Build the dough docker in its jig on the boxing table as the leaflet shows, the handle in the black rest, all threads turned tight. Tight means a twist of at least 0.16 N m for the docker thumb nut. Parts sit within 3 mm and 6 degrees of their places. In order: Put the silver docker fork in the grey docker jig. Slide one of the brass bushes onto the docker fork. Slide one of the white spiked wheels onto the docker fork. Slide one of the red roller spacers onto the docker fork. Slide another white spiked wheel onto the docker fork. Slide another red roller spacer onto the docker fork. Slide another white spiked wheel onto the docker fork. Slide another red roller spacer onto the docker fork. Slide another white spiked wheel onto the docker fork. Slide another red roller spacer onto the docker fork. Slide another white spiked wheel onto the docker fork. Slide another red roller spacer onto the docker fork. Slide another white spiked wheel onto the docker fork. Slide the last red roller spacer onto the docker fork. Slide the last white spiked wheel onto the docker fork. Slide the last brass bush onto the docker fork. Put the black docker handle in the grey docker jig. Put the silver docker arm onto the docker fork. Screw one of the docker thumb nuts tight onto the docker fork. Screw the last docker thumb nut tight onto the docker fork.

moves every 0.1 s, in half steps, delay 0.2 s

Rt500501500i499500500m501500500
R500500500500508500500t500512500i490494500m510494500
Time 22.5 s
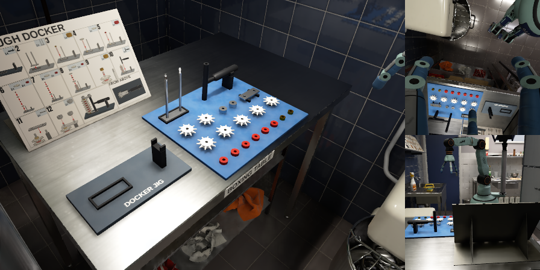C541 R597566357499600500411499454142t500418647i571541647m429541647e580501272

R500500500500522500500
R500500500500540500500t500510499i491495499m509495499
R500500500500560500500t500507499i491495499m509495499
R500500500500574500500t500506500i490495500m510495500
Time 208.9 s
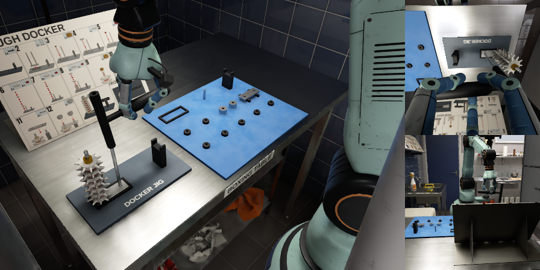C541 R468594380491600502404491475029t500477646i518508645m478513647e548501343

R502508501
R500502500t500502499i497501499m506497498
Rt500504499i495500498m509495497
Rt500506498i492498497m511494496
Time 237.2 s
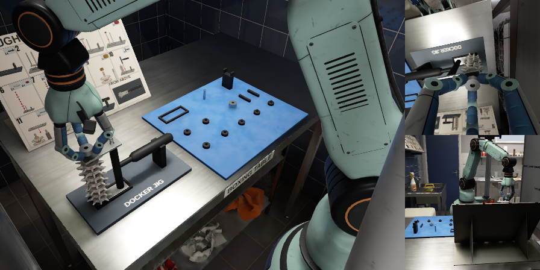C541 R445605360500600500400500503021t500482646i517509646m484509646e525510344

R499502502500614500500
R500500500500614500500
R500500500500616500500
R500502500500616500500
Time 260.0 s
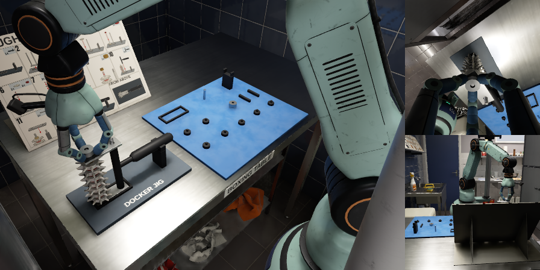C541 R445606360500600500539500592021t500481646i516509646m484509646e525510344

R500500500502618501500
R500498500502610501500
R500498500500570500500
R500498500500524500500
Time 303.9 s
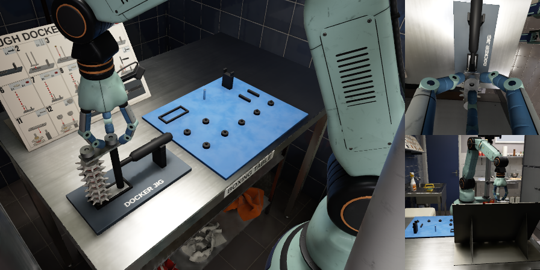C541 R455605369500600500544500410032t500476646i521512646m479512646e532507346

hold
hold
R500504500500502500500t500504500i496498500m504498500
R500508500500504500500
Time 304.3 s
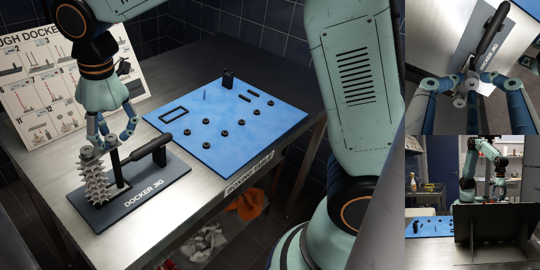C541 R455605369500600500569500427032t500476646i521512646m479512646e532507346

R500506500500508500500t500504500i496498500m504498500
R500502500500512500500t500503499i496498498m504498498
R500500500500528500500t500510495i487493493m513493493
R500500500500548500500t500513494i484491491m516490491
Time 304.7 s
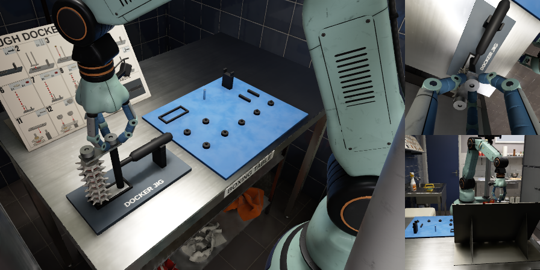C541 R455606369500600500566500425025t500479646i517510646m482510646e531507346

R500500500500572500500i486492492m514491492
R500498500500592500500i485492492m514491492
R502498501500600500500t500513494i484491491m515490491
R502498501502602501500t500515493i482490490m518489490
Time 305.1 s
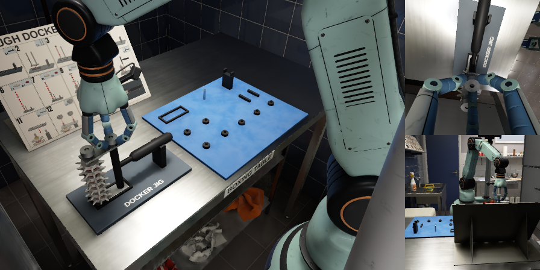C541 R455606369500600500536500407020t500481646i515509645m484510645e531507346

R500498500502602501500t500516492i480489488m520487488
R501498498499602502500t500516491i480488487m520487487
R500498500499602502500t500516492i480488488m519487488
R500498500500602500500i481489488
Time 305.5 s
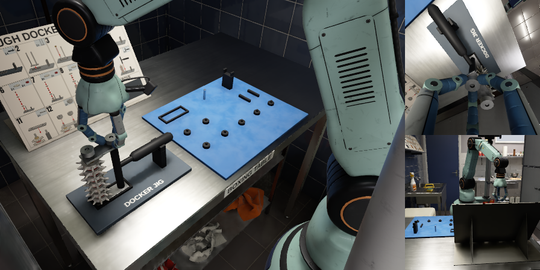C541 R455606369500600500462500408020t500482646i515509645m485509645e531507346

R500498500500602500500
R500498500500602500500
R501500498499602502500
R501500498499600502500i481489489m518488489
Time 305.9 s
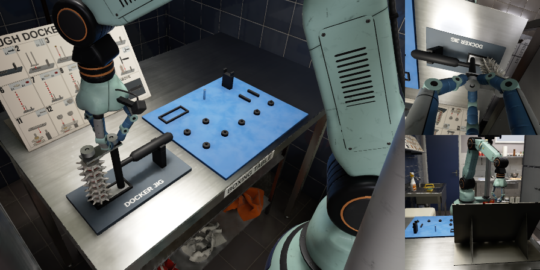C541 R455606369500600500408500460020t500482645i515509645m485509645e531507346

R500498500500590500500
R500498500500578500500
R500498500500566500500
R500498500500560500500t500510495i487493493m511491493
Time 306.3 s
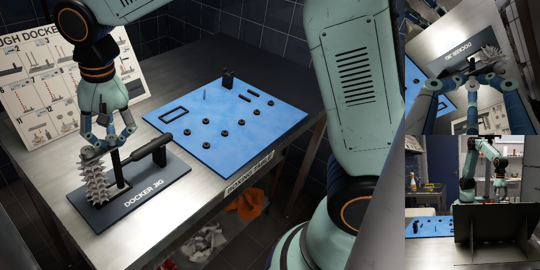C541 R455606369500600500405500532020t500482645i515509645m485509645e531507346

R500500500500554500500t500511495i485494492m511490493
R498500499500548500500t500512494i481494490m511489492
R498500499500544500500t500514493i477493488m513487491
R500500500500542500500t500516492i476493487m515485489
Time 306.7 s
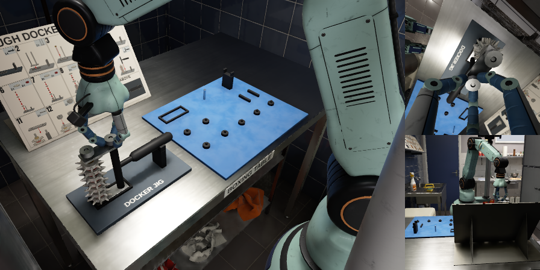C541 R455606370500600500429500570020t500482645i518507646m486510645e531507346

R500498500499540502500t500514493i479496490
R500498500499538502500t500516492i477497488m516482488
R502498501500536500500t500515492i477499489m515481488
R500498500500534500500i477500489m514480488
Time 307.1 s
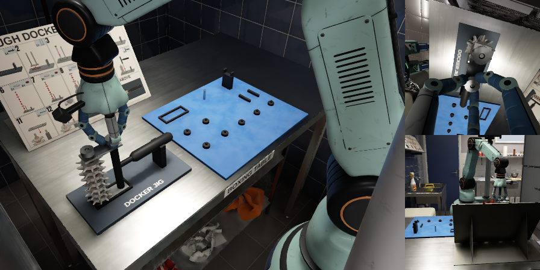C541 R455606369500600500454500589019t500483645i517503645m486512645e531507346

R500498500502532501500t500514493i477501489m513479489
R502498501502530501500
R502498501500526500500i476503490m512478489
R500498500500520500500
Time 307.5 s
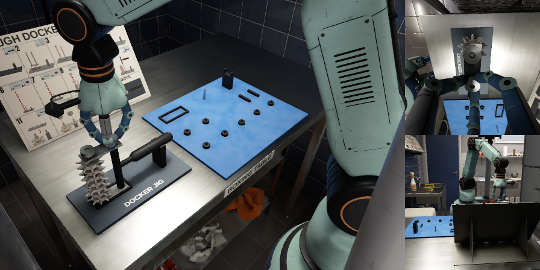C541 R455606369500600500478500597019t500483645i517503645m487513645e531507346

R500498500500512500500i476505490m511477489
Rt501513494m510476489
Rt501513494i476507490
Rt501512494i477507490m509476489
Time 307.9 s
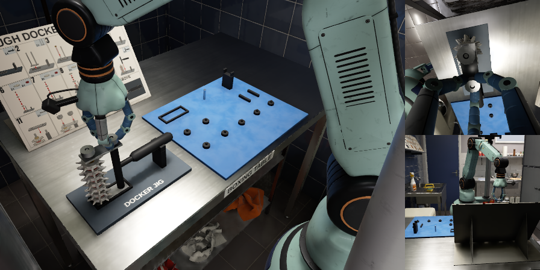C541 R455606369500600500491500600019t500483645i516503645m486513645e531507346

Rt501512494i478507491
hold
R502500501500492500500t500506497i489502496m507489495
R502500501500474500500t500501500i500499500m501500500
R502498501500460500500t500498500i502501500m499501500
R502500501500456500500t500496500i503502500m497502500
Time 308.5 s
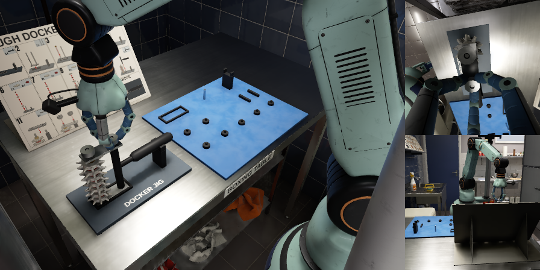C541 R455606369500600500485500599020t500482645i517504645m485512645e531507346

R500500500500458500500t500489500i509508500m490505500
R500498500500462500500t500474500i522517500m479510500
R500498500500470500500t500478501i519515501m480509501
R500496500500480500500m486505501
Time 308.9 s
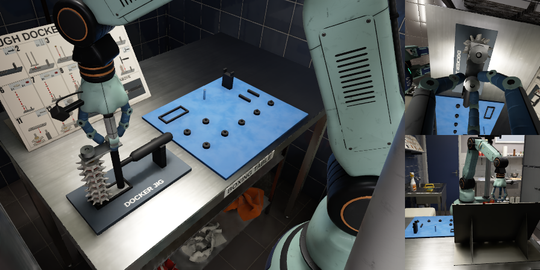C541 R455606369500600500455500589036t500473646i523509645m479516646e531507346

R500492500500488500500
R500484500i501502500m497500500
R501472498500494500500
R501456498500486500500
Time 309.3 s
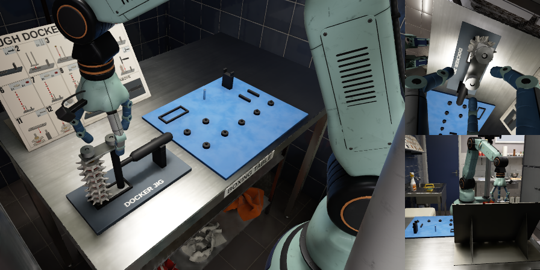C541 R455605369500600500443500582073t500455646i539521646m462523647e532507346

R506442499500466500500
R514436497498440499500
R528436494499420497500
R541438491501408498500
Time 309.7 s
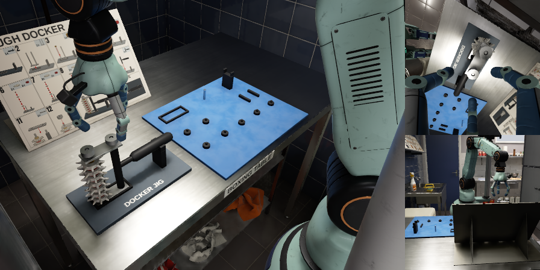C541 R456594369499600500428499570074t500455646i539522646m461523647e535505345

R547442490500404500500
R547450490500408500500
R536462492499424497500
R523474493499444497500
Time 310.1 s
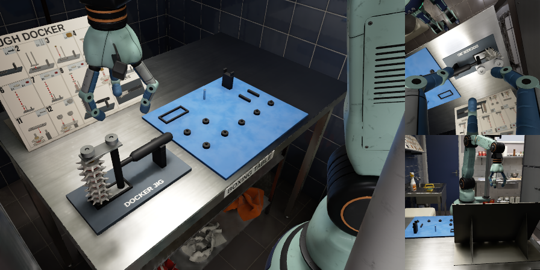C541 R465581367499600500400499508074t500455646i539522646m461523647e546501342

R511488498501466498500
hold
R500500500
hold
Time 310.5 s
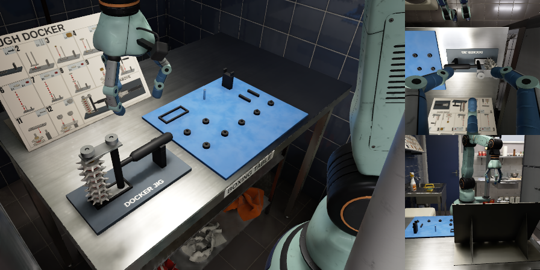C541 R469576366500600500404500472074t500455646i539522646m461523647e552500340

R500500500
hold
hold
hold
